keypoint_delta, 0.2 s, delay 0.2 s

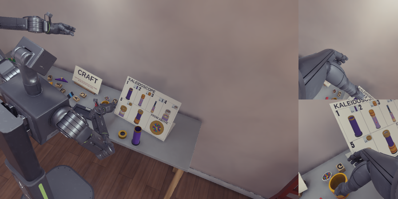R -120 1276 1140, -23 57 79, 96 0 28, 74, tips 13 -4 104, 18 83 105, 3 83 105, -10 84 102, -24 83 88. L -321 756 1182, 93 36 5, 15 -26 -95, 81, tips 13 10 103, 18 -89 104, 3 -89 105, -11 -90 102, -24 -88 86. Base. Camera 2128, 10 72 69, 99 -14 0

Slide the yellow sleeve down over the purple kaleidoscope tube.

R496508499497501499506500502t500500500m500500500r500500500l500501500 L501500500499500500499500500 B500500500
